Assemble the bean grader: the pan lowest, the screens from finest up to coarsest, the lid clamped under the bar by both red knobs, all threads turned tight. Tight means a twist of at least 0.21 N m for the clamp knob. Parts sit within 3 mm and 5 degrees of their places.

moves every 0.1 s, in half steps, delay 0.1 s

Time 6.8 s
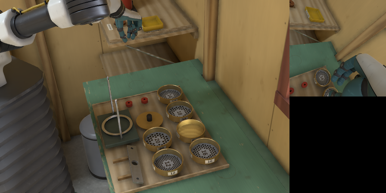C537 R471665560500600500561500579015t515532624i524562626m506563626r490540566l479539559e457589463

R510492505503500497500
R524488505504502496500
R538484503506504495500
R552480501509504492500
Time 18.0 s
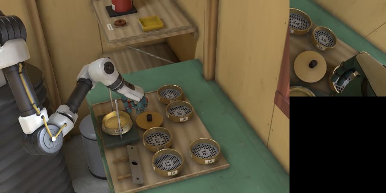C537 R473725527494600499600506508015t515532624i524562625m506562625r490541565l478539559e407695461

R528484450499536499500
R527486449499536499500
R527486452499534499500
R527488452499534499500
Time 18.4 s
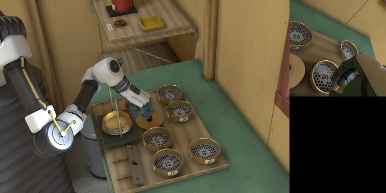C537 R479722516495600500598505481015t515532624i524562625m506562625r490540566l478539559e419683450

R527494452497536500500
R527500452497536500500
R526508455499536499500
R526514455499536499500
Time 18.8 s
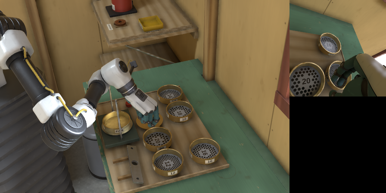C537 R486721505495600500590504456015t515532624i524562625m506562625r490540566l478539559e433665441

R525516453499534499500
R525518453499534499500
R525520453499536499500
R525518453499536499500
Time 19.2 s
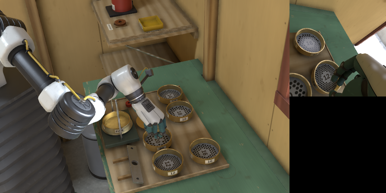C537 R492725494497600501575503434015t515532624i524562625m506562625r490540566l478539559e440655440

R525518453497534497500
R527518452497534497500
R525520453499536499500
R525518453499534499500
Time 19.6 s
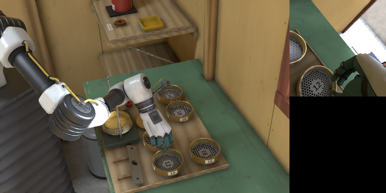C537 R498730483498600501554501416015t515532624i524562625m506562625r490540566l478539559e439657441

R523516457499532499500
R522514461499528499500
R513518472499520499500
R505520485499512499500
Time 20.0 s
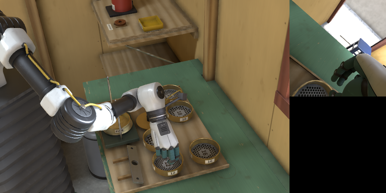C537 R504735473499600501532501405015t515532624i524562625m506562625r490540566l478539559e439662444

R502512496
hold
R499498501
hold
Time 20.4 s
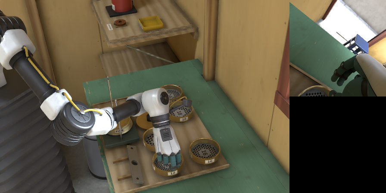C537 R505738471500600500527500404015t515532624i524562625m506562625r490540566l478539559e437667446

R499498501
R499508501
R499520501
R499532501
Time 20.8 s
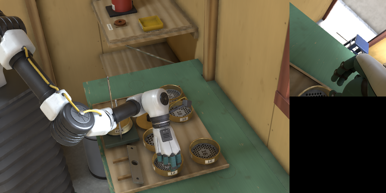C537 R505739471500600500527500404015t515532624i524562625m506562625r490540566l478539559e436668447

R499536501499500499500t500504500i500495500m500495500
R500532503
R500524503t500504500i500495500m500495500
R499512501t500504500i500494500m500495500
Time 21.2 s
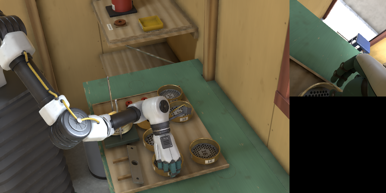C537 R505747471500600500527500404009t515534624i524559626m506558625r490540566l478539559e432677452

Ri500495500m500495500
Rt500504501i500494500m500495500
Rt500504500
Rt501506498i499495498m500496498
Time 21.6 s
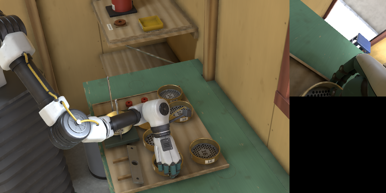C537 R505749471500600500527500404000t515538625i524553626m506553626r490540566l478539559e431679453

Rt503523489i496488494m499489493r500501498l501500498
R497494503t505536479i494481490m498482488r500500497
R497486503t506540475i494480489m498481487l501500497
R499470501i494479489m498481488r500500497
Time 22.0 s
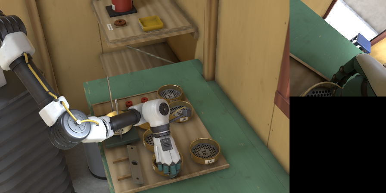C537 R505749471500600500527500404000t515540624i523551625m506551625r490540564l479539558e431679453

R501454501t506539476r500500497l501500498
R500436503500492500500r500500497l500500498
R498428510501482501500r500500497l500500498
R492444536501474501500
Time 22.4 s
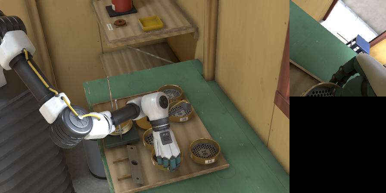C537 R505740471501600499529499404000t515541624i524551625m506551625r490540561l479540555e435669447

R488464562501468501500r500501497l500501498
R488476573501466501500
R489478577500464503500
R487480579500464503500r500501499l500501498
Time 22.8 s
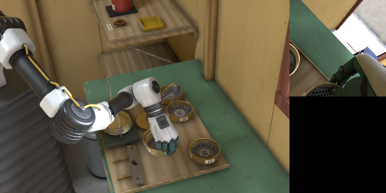C537 R503731482500600500550500414000t515541624i524551625m506551625r490541558l478540553e437664444

R487480579501464501500
R487480579500464500500
R489482577500466500500r500501499l500501500
R487482579501466501500
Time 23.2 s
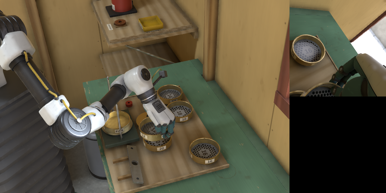C537 R500727498499600500572501431000t515541624i524551625m506551625r490541557l478541551e431678453

R487480579501464501500
R489480577501464501500
R487480579501464501500
R487480579501464501500
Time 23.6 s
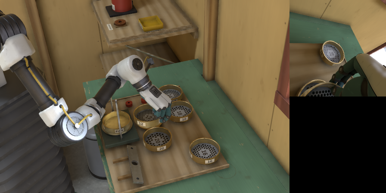C537 R497723518497600500589502455000t515541624i524551625m506551625r490542556l478542551e424692470

R486480577501464501500
R484482571500466500500
R477482567500466500500
R466486555501464501500
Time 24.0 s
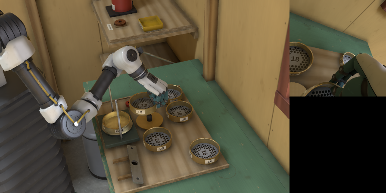C537 R495720532497600499597503477000t515541624i524551625m506551625r490542556l478542551e421696480

R453488540501464501500
R437492522501464501500
R426494513501464501500
R420498507501466501500
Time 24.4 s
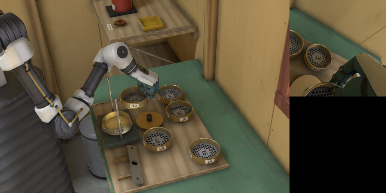C537 R485718541497600498600503505000t515541624i524551625m506551625r490542556l478542551e413700484

R422500506501466501500
R433510504500464503500
R447524504500464503500
R470542503500468503500
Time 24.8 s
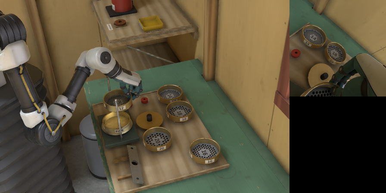C537 R468719542497600498595504531000t515541624i524551625m506551625r490542556l478542551e400702479

R489552502500472503500
R499548501501482501500
R499538501501492501500
R497518503
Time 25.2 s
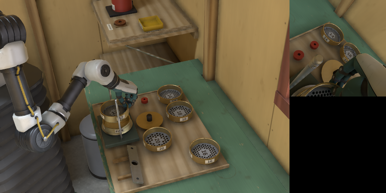C537 R465730542496600497587505550000t515540624i524551625m506551625r490542556l478542551e396701471

hold
hold
hold
R503506503
